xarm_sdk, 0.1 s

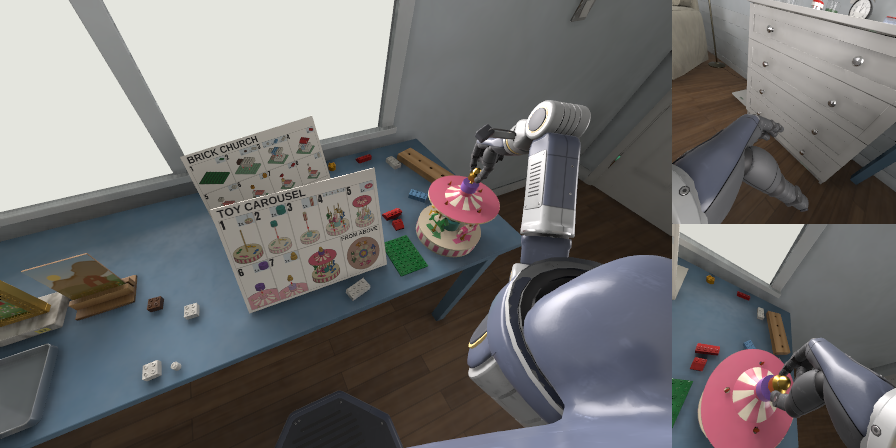R 476 -577 1017, 1 0 -100, 94 -35 1, 14, tips 15 25 124, 15 62 126, 7 45 63, -10 43 56, -22 42 50. L 45 438 629, 37 67 -64, 87 -49 0, 96, tips 15 12 123, 21 -106 124, 4 -106 125, -13 -107 122, -28 -104 102. Base. Head -22 50. Camera 103 -30 1464, 60 -24 -77, -37 -93 0
right.set_servo_cartesian([476.4, -576.6, 1016.9, 179.5, -0.5, 69.3])
right.set_gripper_position(122)
right.move_thumb(15.3, 24.6, 124.4)
right.move_index(15.2, 62.1, 125.5)
right.move_middle(6.9, 44.7, 63.0)
right.move_ring(-10.0, 43.3, 55.6)
right.move_little(-21.9, 41.7, 50.5)
left.set_servo_cartesian([45.5, 437.7, 629.0, 180.0, -49.9, 60.7])
left.set_gripper_position(850)
left.move_thumb(15.0, 12.0, 123.1)
left.move_index(21.1, -105.7, 124.2)
left.move_middle(4.0, -106.2, 125.3)
left.move_ring(-12.6, -106.9, 121.5)
left.move_little(-28.2, -104.4, 102.2)
base.move(0.0, 0.0, 0.0)
head.move(-21.7, 50.1)

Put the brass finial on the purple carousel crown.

right.set_servo_cartesian([476.5, -577.0, 1010.2, 179.5, -0.5, 69.3])
right.set_gripper_position(0)
right.move_thumb(16.3, 39.5, 120.6)
right.move_index(17.8, 47.0, 120.2)
right.move_middle(6.9, 44.1, 63.6)
right.move_ring(-10.3, 42.7, 55.9)
right.move_little(-21.4, 41.2, 51.4)
left.set_servo_cartesian([45.4, 437.8, 629.0, 179.9, -49.9, 60.8])
base.move(0.0, -0.1, 0.0)
